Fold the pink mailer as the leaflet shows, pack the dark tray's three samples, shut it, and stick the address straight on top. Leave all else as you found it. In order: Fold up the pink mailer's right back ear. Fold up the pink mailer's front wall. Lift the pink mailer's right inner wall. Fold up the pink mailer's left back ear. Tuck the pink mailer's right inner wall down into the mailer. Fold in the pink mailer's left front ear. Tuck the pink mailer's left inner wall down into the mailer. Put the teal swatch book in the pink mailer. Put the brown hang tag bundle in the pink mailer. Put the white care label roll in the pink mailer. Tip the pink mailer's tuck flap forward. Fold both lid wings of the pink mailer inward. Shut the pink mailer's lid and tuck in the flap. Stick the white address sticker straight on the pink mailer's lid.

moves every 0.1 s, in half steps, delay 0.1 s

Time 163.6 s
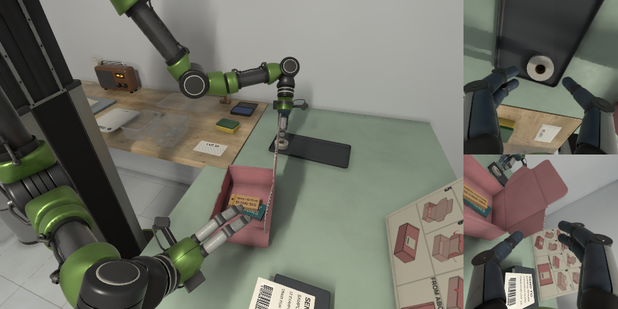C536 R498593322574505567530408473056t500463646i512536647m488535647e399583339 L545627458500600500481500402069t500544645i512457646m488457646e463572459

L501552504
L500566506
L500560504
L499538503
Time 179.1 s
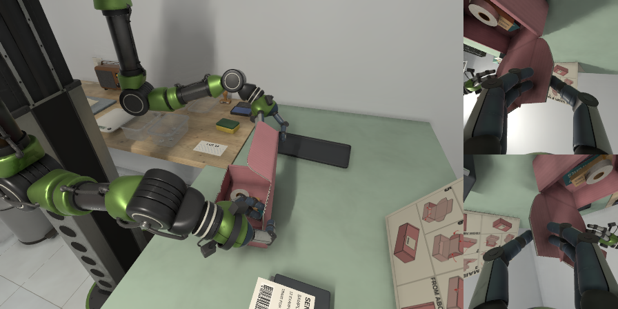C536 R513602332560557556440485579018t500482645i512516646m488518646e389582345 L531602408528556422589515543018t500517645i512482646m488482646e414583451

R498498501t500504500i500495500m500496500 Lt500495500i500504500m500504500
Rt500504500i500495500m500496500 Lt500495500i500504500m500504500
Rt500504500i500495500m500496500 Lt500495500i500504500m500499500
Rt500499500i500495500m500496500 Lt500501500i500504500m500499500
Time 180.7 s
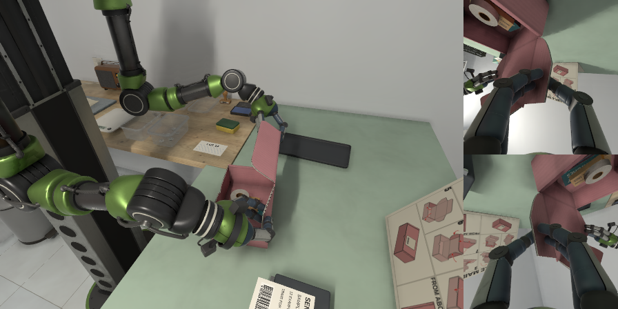C536 R513602333560557556441485579001t500490644i512503645m488512647e389582345 L531602408529556422589515544003t500510644i512495645m488485646e414582451

R475500514500524506500 L471498498503474507500t500492497i500506498m500509497
R471500520501532508500 L464498495504466509500t500491496i500506498
R470500527500538511500 L458498491504460511500
R472498532501542513500 L457498484504456511500t500490496
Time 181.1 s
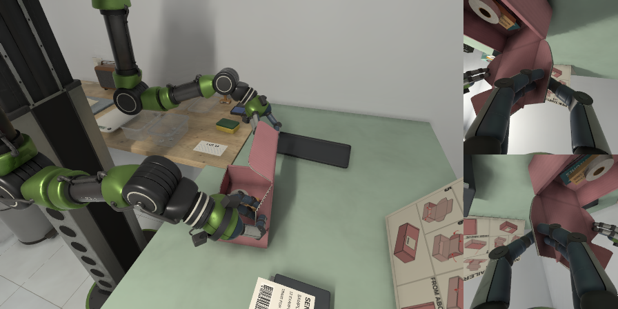C536 R509602335566560546455482588000t500490644i512503645m488511646e382582346 L526602408538559429579518558001t500510644i512497644m488487646e407582453

R476498537501542513500 L461498477504456511500
R481498540501542513500i500494497m500491496 L463498471504454511500
R486500542501542513500 L467498466504454511500
R491500544500544511500m500494497 L468498463504454511500
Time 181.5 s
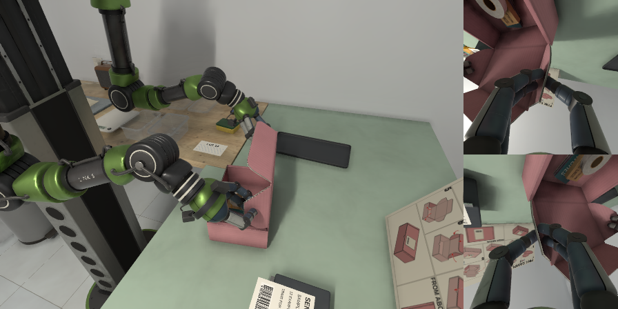C536 R506602340570565530478480595000t500490644i512504645m488508645e379581344 L520602404551564442561521577000t500509644i512496645m488490645e404581458

R493502543500540506500 L472500461505458507500i500507497m500503499
R492506540500534500500i500491496 L474504465503464501500
R485512534498522490500 L470510473498476490500i500510495m500501499
R477520528496512478500t500508497i500489495m500497499 L466518483494488479500
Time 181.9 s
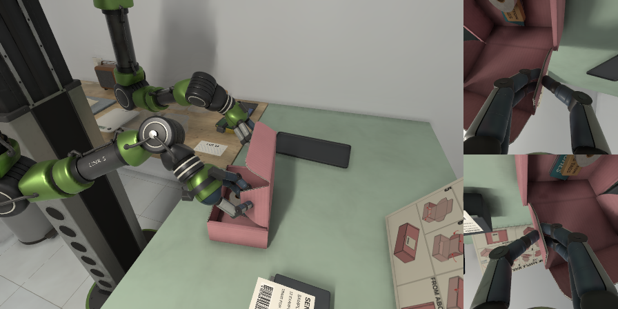C536 R504603346574565515498480598000t500491644i512505646m488507644e380581340 L516603399561565455543520588000t500509644i512494646m488491644e408581460

R466528522491504467500 L461528494491496467500
R460538518490500459500 L457538500490500459500
R459546516491498454500i500487493 L457544504491502454500t500492497i500513494m500500501
R461552515490498452500 L458550503490502452500
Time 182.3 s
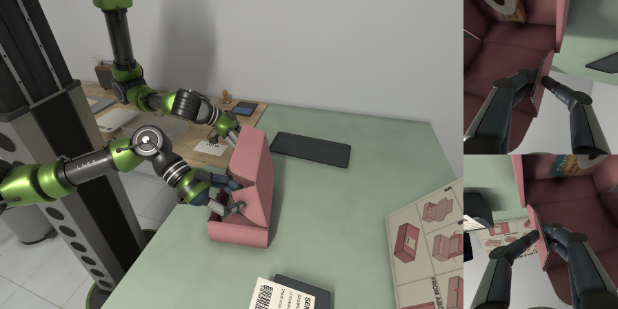C536 R499607348587549509498486599000t500491644i512506646m488507644e368578335 L510607399575549455544515589000t500509643i512493646m488491644e401579470

R465556514490496452500 L465556503490502452500t500494498i500512494m500503499
R470558512488496453500 L468558502488502453500
R476554511490496457500i500486492m500499500 L475556501490504457500
R483548511492496462500 L480548499492504462500i500513493
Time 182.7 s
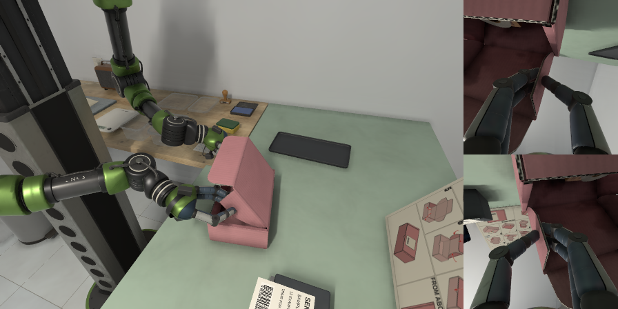C536 R494615350597525507495493600000t500491644i512506647m488506645e364576329 L505615400585525453547508588000t500509643i512493647m488492644e400577477

R490536508494496472500 L487538499494504472500
R494526507495498481500 L492528497495502481500
R498516505 L497518497
Rt500507498i500485491
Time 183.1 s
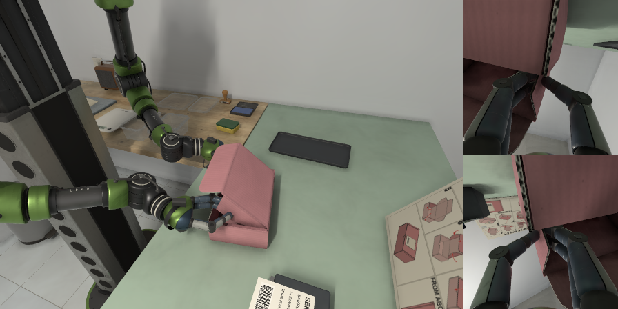C536 R492619350599512507493497600000t500491644i512506647m488506645e366577328 L504619400587511451548504587000t500509643i512493646m488492644e402577477

hold
R501502502500498500500
Li500514492m500501500
Rt500508497i500484491m500500501
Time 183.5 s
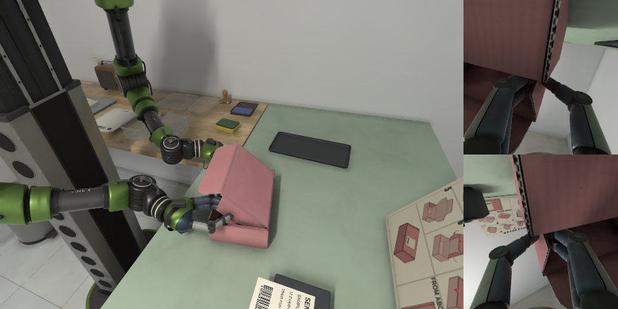C536 R492619350599511508493497600000t500490644i512506646m488506645e366577328 L503619400587510451549504587000t500509643i512493646m488492644e402577477

hold
Rt500507498i500485492m500495498 Lt500497499i500507496
Lt500499500i500500501m500500499
Lt500501500i500499500m500498500
Lt500503500i500498500m500497500
Lt500504500i500497499m500496500
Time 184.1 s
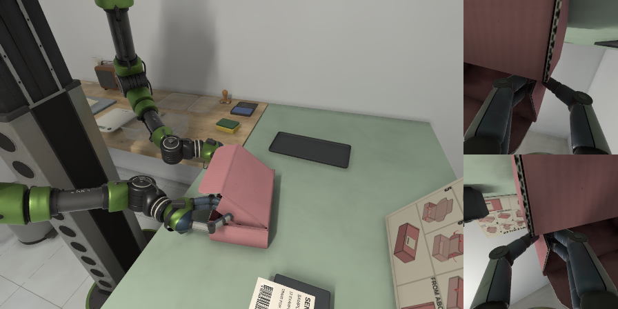C536 R492619350599511508492497600000t500490644i512506646m488505645e366577328 L503619400587511451549504587002t500511644i512492647m488491644e402577477

Lt500507500i500490499m500493501
Lt500508501i500490500m500494502
Lt500508501m500494502
Lt500506501
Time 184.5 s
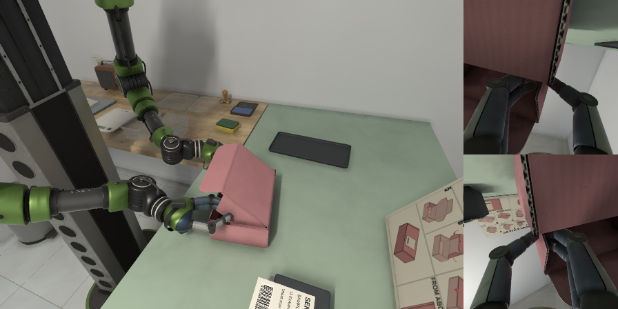C536 R492619350599511508492497600000t500490644i512505646m488506645e366577328 L504620400586511451549504587019t500520645i512483646m488485645e402577477

Lt500504501m500497501
L484496502501494497500t500512500i500490500m500489501
L457488506503484497500t500518499i500486500m500485500
L432484513503472497500t500514499m500487500
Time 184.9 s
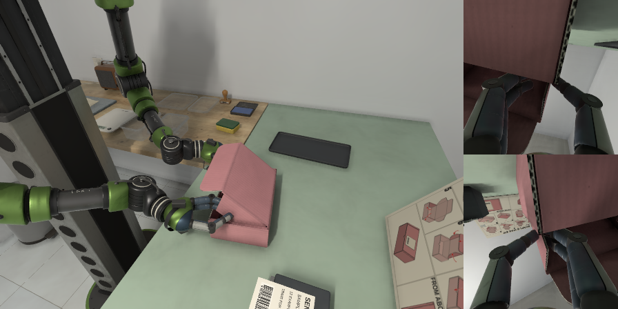C536 R492619350599511508492497600000t500490644i512505646m488506645e366577328 L502619400587511453547504588036t500530646i512477647m488477647e404577478

L419482523506466498500t500502500i500493500
L431484544507464502500t500496501
L462488573508464510500t500495501
L498484595508468521500t500497500
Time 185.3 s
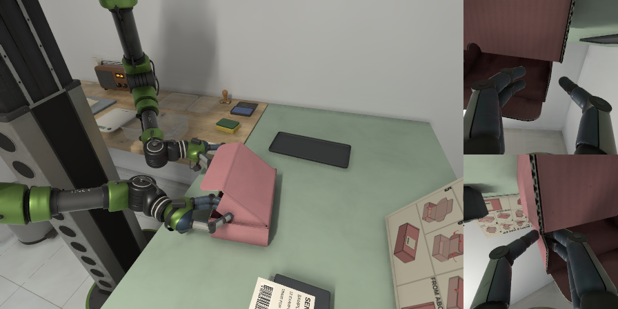C536 R492619351599511508492497600000t500490644i512505646m488506645e366577328 L491617405594512469531501595052t500536646i512468647m488467646e411577482

L527472603504472533500
L538448586490478551500
L539414551470482572500
L530388510451484579500
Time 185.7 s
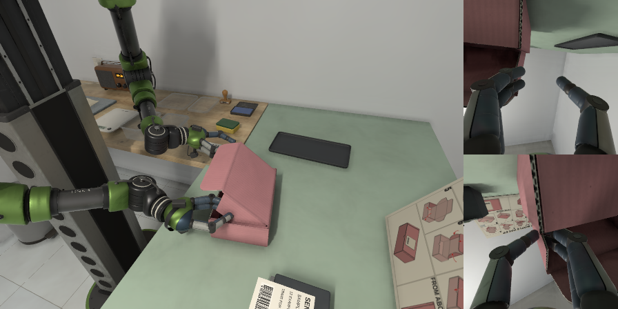C536 R492619351599511508492497600000t500490644i512505646m488506645e366577328 L495612421593532484515506599050t500534645i512467647m488467646e399573486

L517374476440488577500
L497376443434492562500
L474388416432494539500
L457414390431492522500
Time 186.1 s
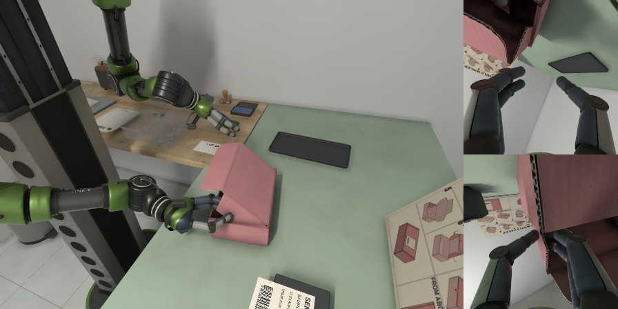C536 R493619351599511508492497600000t500490644i512505646m488506645e366577328 L497593417576560474498541591050t500534645i512467647m488467646e398577473

L448446372432490512500
L449474357431488510500
L450496350430486508500
L459506372441488508500
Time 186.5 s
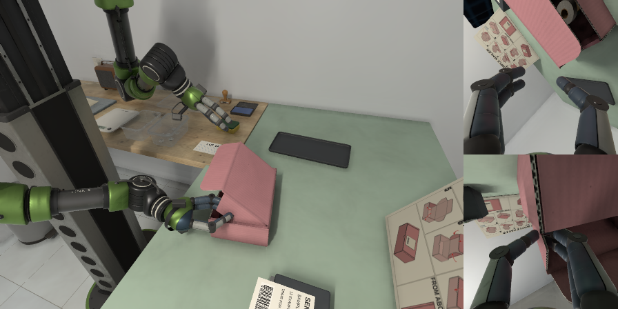C536 R492619351599511508492497600000t500490644i512505646m488506645e366577328 L489584396574552457490572569050t500534645i512467647m488467646e406579471

L472508417
hold
hold
hold
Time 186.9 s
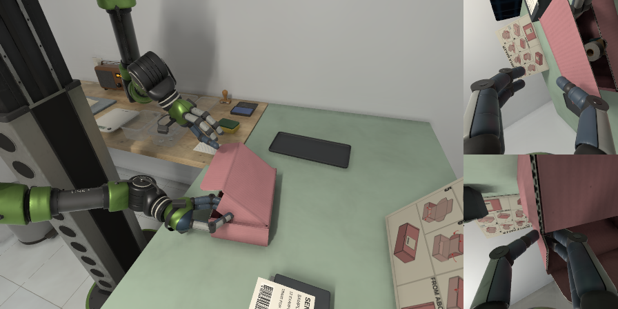C536 R493619351599511508492497600000t500490644i512505646m488506645e366577328 L485584382575544450485584552050t500534645i512467647m488467646e410580470

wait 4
L501502502
hold
hold
L500500500
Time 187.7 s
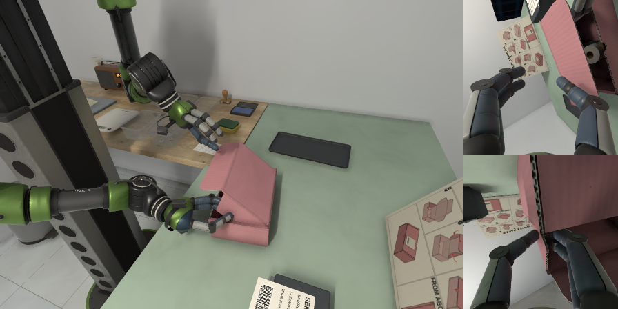C536 R492619351599511508492497600000t500490644i512505646m488506645e366577328 L485585382574544450485584552050t500534645i512467647m488467646e409580470

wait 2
L505518496498502501500
L509536490
L509548490
L507548491500502500500
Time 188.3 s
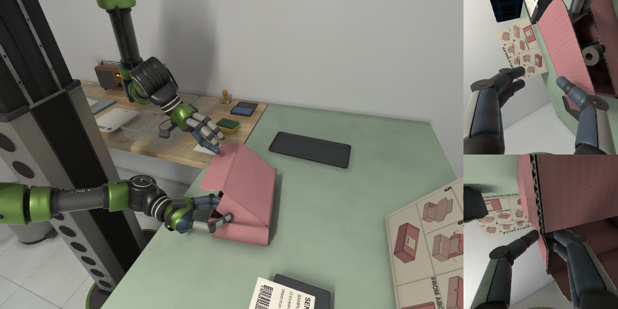C536 R492619351599511508492497600000t500490644i512505646m488506645e366577328 L487589381574544449485585551050t500534645i512467647m488467646e409580471

L505536496
Rt500505498i500490494m500497498 L502524499
Rt500502499i500496498m500499499 L500512500
Rt500499500i500501500m500501500
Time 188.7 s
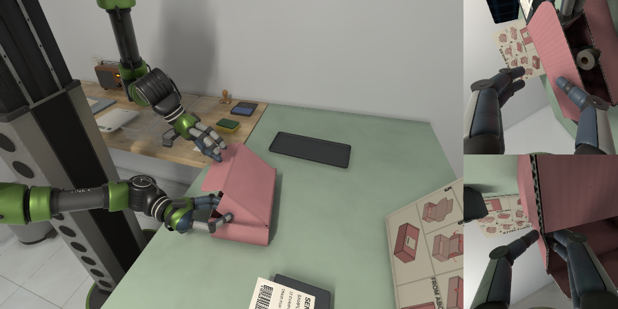C536 R492619351599511508492497600000t500490644i512505646m488507645e366577328 L487594380574544448486585551049t500533645i512467647m488467646e408580472

Rt500498500i500502500m500502500
Rt500497500i500503500m500503500
Rt500496500i500504500m500504500 Lt500502500
Rt500491501i500511500m500509501
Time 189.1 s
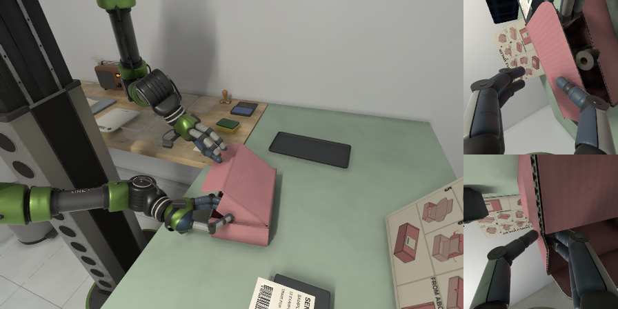C536 R493620351599511508492497600006t500487644i512509646m488510645e366577329 L487594380574544448486585551049t500533645i512467647m488467646e408580472

Rt500494501m500508501 Lt500502501
Rm500506501
Rt500499500
R494498502500502500500t500496500i500505500m500505500
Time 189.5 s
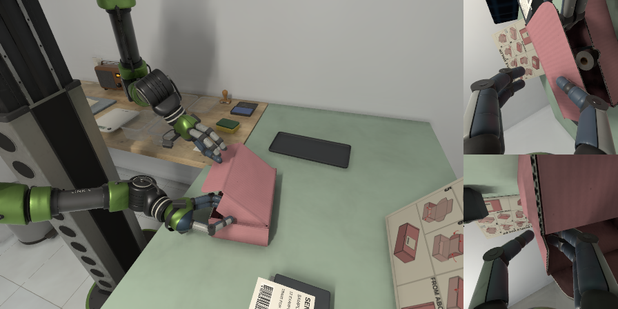C536 R493620351599511508492497600020t500481645i512518646m488518646e366577329 L487594380574544448486585551050t500534646i512467647m488467646e408580472

R474492510497512499500t500493500i500507500m500508500
R449486518497524499500
R427484517495534498500
R419484508494538500500 Lt500502500
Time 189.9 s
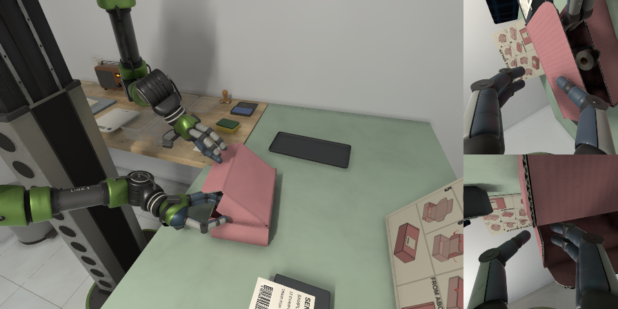C536 R486618352599511498502498600034t500474645i512524646m488525646e369577323 L487594380574544448486585551050t500534646i512467647m488467646e408580472

R430486474495536508500
R449486436498534518500i500501500
R477488402505526528500
R502490390514518537500
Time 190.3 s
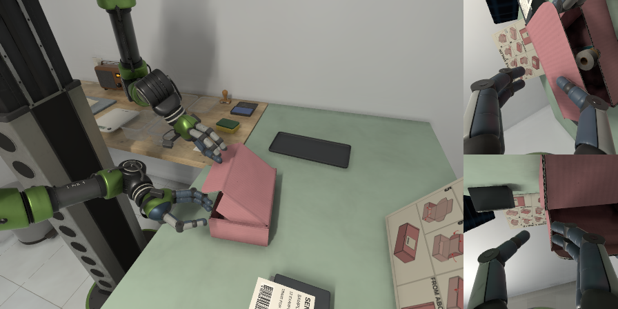C536 R477616344596519479521501598035t500474645i512525646m488525646e368575318 L487594380574544448486585551050t500534646i512467647m488467646e408580472

R533490403533504545500
R557490426547494550500 Lt500501499
R576486442561486553500
R588484451568482553500
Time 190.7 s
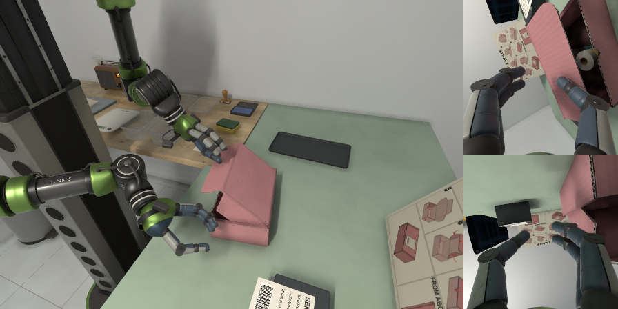C536 R484617330586550487524485596035t500474645i512526646m488525646e358575334 L487594380574544448486585551050t500535645i512467647m488467646e408580472

R600482455570478554500 Lt500501500
R617488463569470557500
R630494475566460560500
R643500492559452563500 Lt500501501
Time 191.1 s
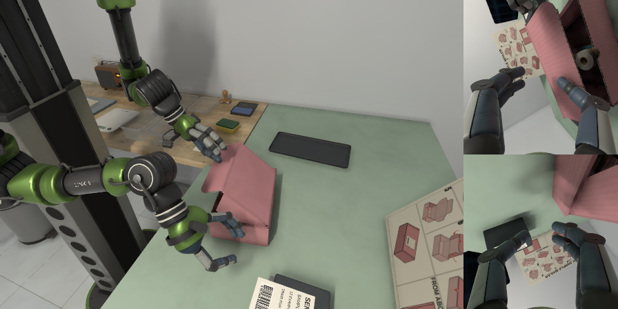C536 R502616325565573521521456587035t500474645i512526646m488525646e386582345 L487594380574544448486585551050t500535645i512467647m488467646e408580472

R647506507552448561500
R639510527545450560500 Lt500500501
R624514548538456558500
R596518583525468554500
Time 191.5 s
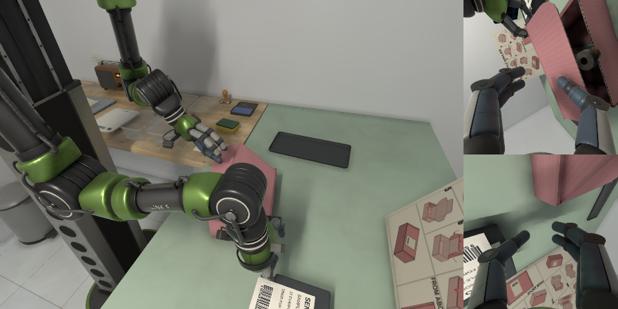C536 R524619329528578555516439578035t500474645i512526646m488525646e428576334 L487595380574544449485584552050t500534646i512467647m488467646e408580472

R568526613512480553500
R548536634504490550500
R535540639498494546500
R519544632500496532500
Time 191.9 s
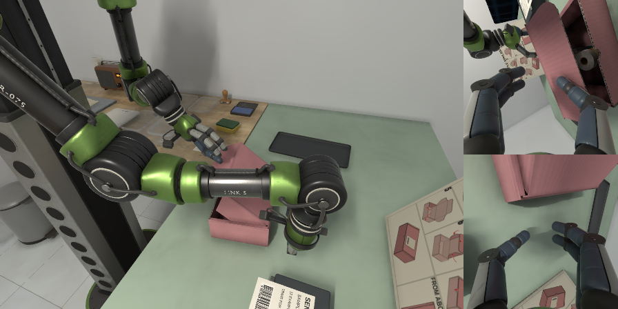C536 R534625348499579562526441576035t500474645i512526646m488525646e453562337 L487594380574544448486585551050t500534646i512467647m488467646e408579472

R505546618498498518500
R490544601 Lt500501500
R481536583
R471524558
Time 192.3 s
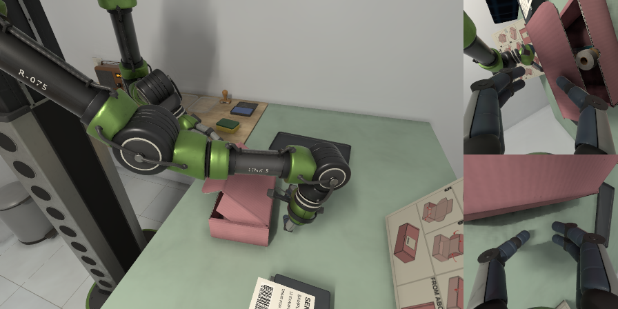C536 R534632366492579561530444577035t500474645i512526646m488525646e459558344 L487595380574544448486585551050t500534646i512467647m488467646e408579472

R464514535
R470504516
hold
hold
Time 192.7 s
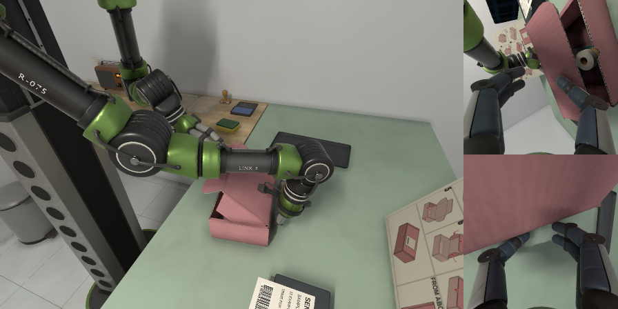C536 R529634370493579561530444577035t500474645i512526646m488525646e454562346 L487595380574544448486585551050t500534646i512467647m488467646e408579472

Lt500501499
hold
hold
Lt500501500
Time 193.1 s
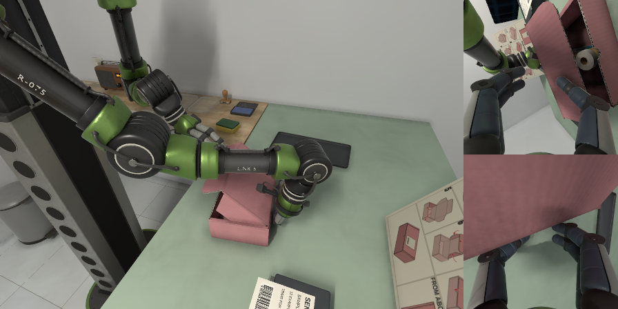C536 R529634370493579561530444577035t500474645i512526646m488525646e454562346 L487595380574544448486585551050t500534645i512467647m488467646e408579472

hold
L496498500
Lt500501501
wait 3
L502512499500498504500t500498500i500502500m500501500
L508524499497496510500t500494499i500505499m500504499
L514528499496492519500t500490498i500508499m500508499
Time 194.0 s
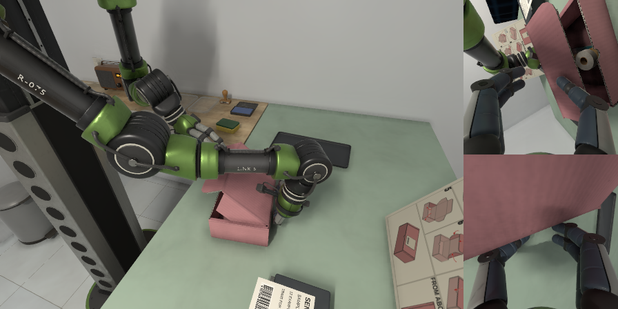C536 R529634370493579561530444577035t500474645i512526646m488525646e454562346 L487595380573545449484584551048t500533645i512468647m488467646e408580471

L520526496495488526500t500501500i500499500m500500501
L525522497495486530500t500506502m500498501
L526520496494484534500t500509502
L525518499493484533500t500509502
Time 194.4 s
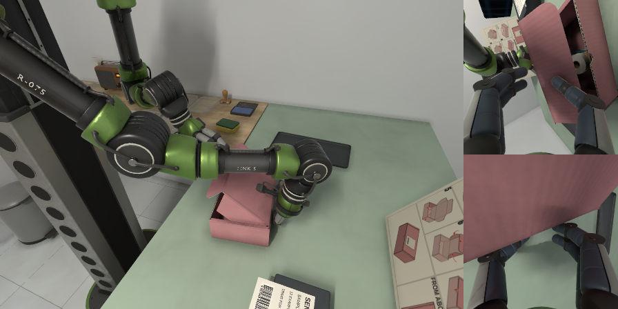C536 R529634370493579561530444577035t500474645i512526646m488525646e454562346 L490600380570553452469583547042t500528645i512469646m488470647e410581465

L523514499494486528500
L521512498495488526500t500506501
L519510499496488523500
Ri500499501 L521508498494488524500
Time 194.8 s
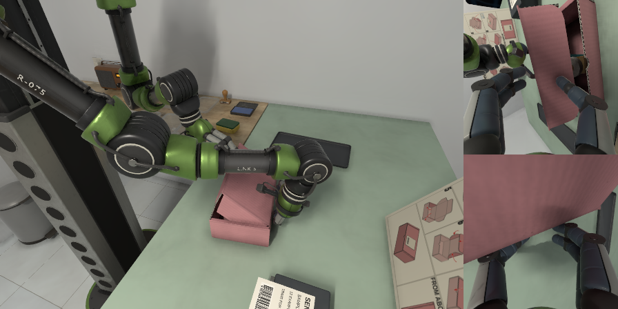C536 R529634370493579561530444577035t500474645i512526646m488525646e454562346 L494602380564563455452578542049t500535646i512468646m488469647e414582458

L521508498494488524500t500502500
L522510500495488526500t500501500
L519508499494488524500t500499500
L515506501496492517500
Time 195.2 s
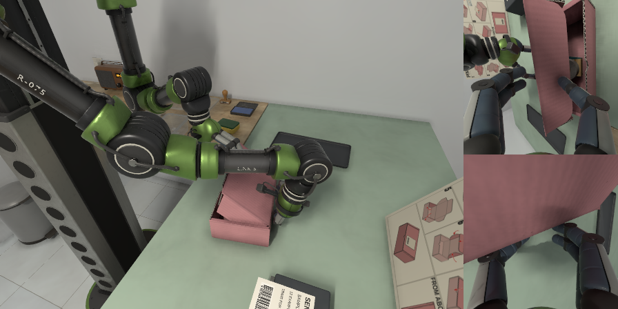C536 R529633370493579561530443577035t500474645i512526647m488525646e454562346 L497604380557570457439571536051t500537646i512468646m488469647e418583452

Lt500497500
hold
Ri500500499 L502500499500500500500t500496500
hold
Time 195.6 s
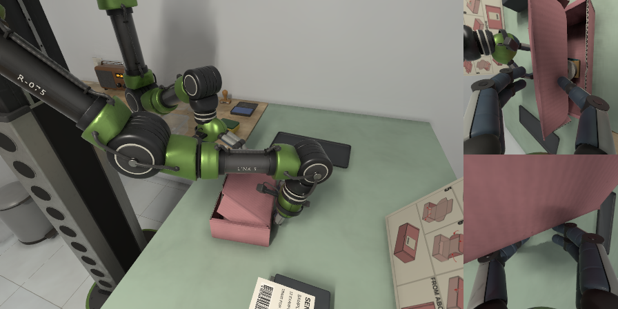C536 R529633370493579561530443577035t500474645i512526647m488525646e454562346 L498604380554573458434568533049t500535646i512468646m488469647e420583451

Lt500496499
hold
Ri500499500
hold
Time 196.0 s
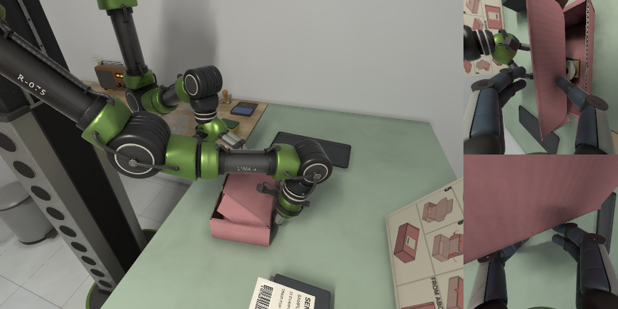C536 R529634370493579561530444577035t500474645i512526646m488525646e454562346 L498604380553573458434567533046t500532645i512468646m488469647e420583451

hold
L496502500m500501500
L492504501499498498500t500495499i500504499m500505499
L490506502
Lt500496500
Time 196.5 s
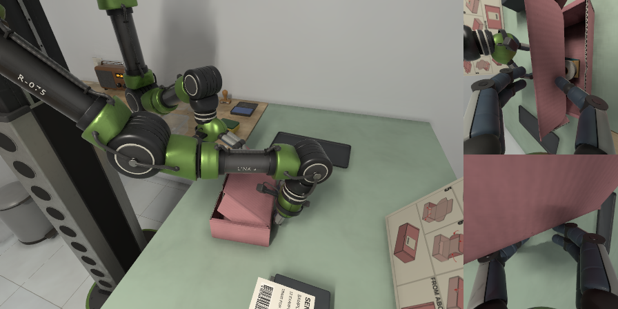C536 R529634370493579561530443577035t500474645i512526646m488525646e454562346 L498605380554573458434567533042t500530644i512470646m488471646e419583452

L494506500
L492510501
L488518502499500498500
L485524506499500496500
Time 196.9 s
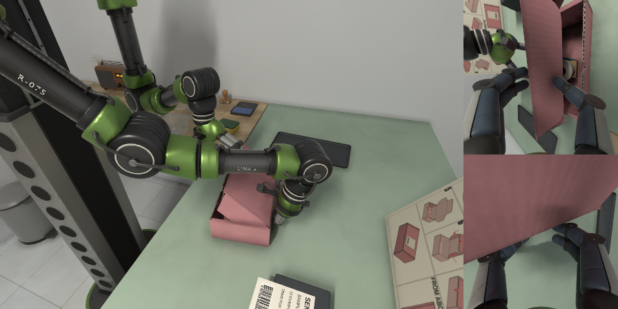C536 R529634370493579561530443577035t500474645i512526646m488525646e454562346 L497606380554573458434568532037t500527644i512472645m488474646e418583453

L483530507495500493500
L483534507495500491500t500497500i500504500m500503500
L481536507495500491500
L479536506495500493500
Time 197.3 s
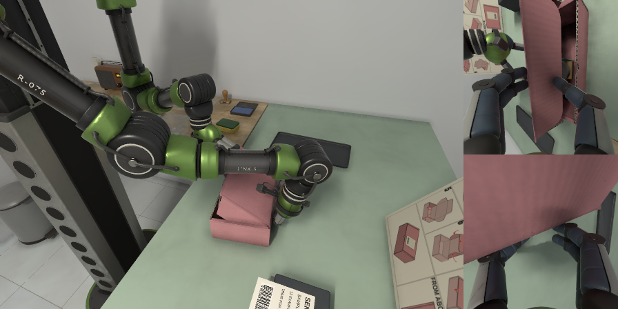C536 R529634370493579561530443577035t500474645i512526647m488525646e454562346 L495610381556570457436570531037t500527645i512472646m488474646e413582457

L481536505495500493500
Ri500498500 L483532507
L489522504m500504499
L493514503499500498500
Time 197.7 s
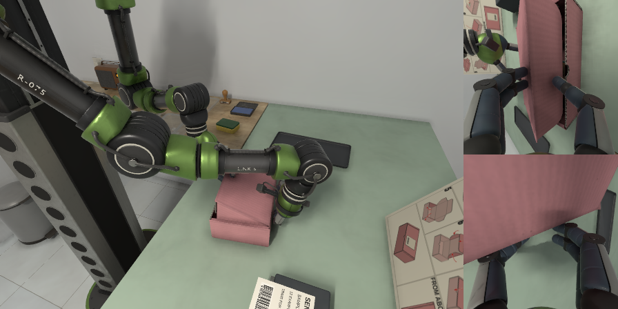C536 R529634370493579561530443577035t500474645i512526647m488525646e454562346 L492615382558567455438573529037t500527645i512472646m488473646e409581461

L496506501
hold
hold
L494500502503500503500i500502500m500503500
L493500505505500507500t500499500i500501500m500501500
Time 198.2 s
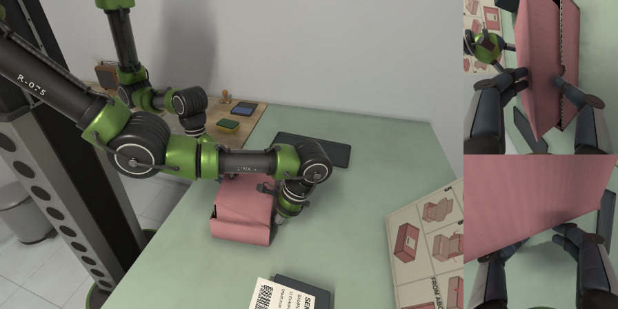C536 R529634370493579561530443577035t500474645i512525647m488525646e454562346 L491616382559567455439573529037t500527645i512472646m488473646e409581462

L491500505506500510500t500501500i500499500m500499500
L491500504507502512500t500503500i500498500m500498500
L491498504510502513500t500504500i500497500m500498500
L489498504510502513500t500504500i500497500m500498500
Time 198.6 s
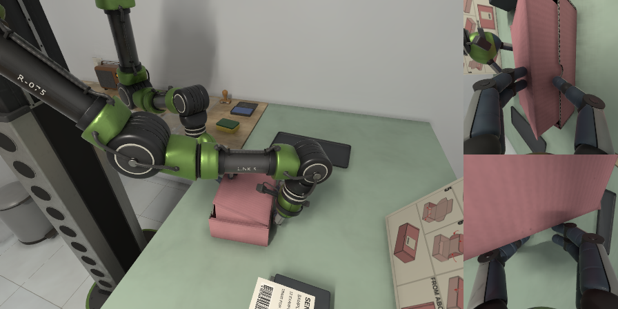C536 R529634370492579561530444577034t500474645i512525647m488525646e454562346 L490617383555572457435569532042t500529645i512469646m488470647e411582460

Ri500501500 L489498504510500513500
R498498501 L489498504508500514500t500504500i500497499m500497499
Lt500506500i500495499m500496499
Li500495500m500496499
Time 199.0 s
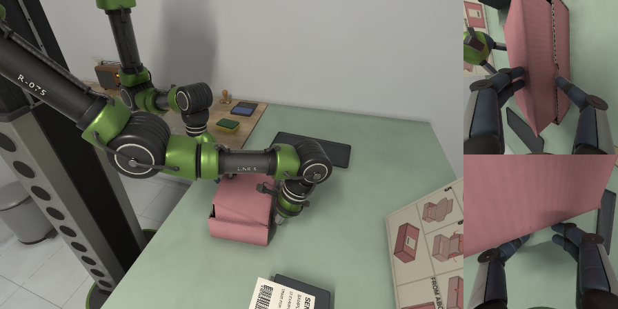C536 R529634370493579561530444577035t500474645i512525647m488525646e454562346 L489617383549578460430562535051t500533645i512465646m488465646e413582457

Lm500497500
L497500499i500500501m500499501
L492514501496500495500m500501501
L488530502492500490500i500502500
